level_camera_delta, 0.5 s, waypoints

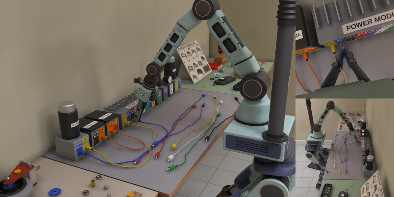R -70 607 1476, -33 93 18, 49 0 87, 12. Base. Camera 661, -1 33 95, 100 3 0

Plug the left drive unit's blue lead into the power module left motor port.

R483500506500500500488 B500500500
